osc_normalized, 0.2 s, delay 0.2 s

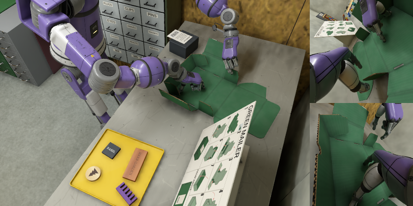R 505 69 10, 3 3 -100, 74 67 4, 79, tips 15 -20 118, 15 105 124, 6 44 74, -10 40 66. L 639 212 93, 42 7 -90, -11 99 3, 31, tips 15 -15 124, 15 -78 125, 6 -43 74, -10 -40 66. Base. Camera 799 -704 914, -35 53 -77, 87 50 -5

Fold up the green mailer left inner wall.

[0.000, 0.000, 0.000, 0.000, 0.000, 0.000, -0.34, 0.000, 0.000, 0.000, 0.000, 0.000, 0.000, 0.000, 0.000, 0.000, 0.000, 0.000, 0.000, 0.039, 0.003, -0.076, 0.000, 0.000, 0.000, 0.54, 0.000, -0.014, 0.000, 0.000, 0.013, 0.000, 0.000, 0.000, 0.000, 0.000, 0.000, 0.000, 0.000, 0.000, 0.000]
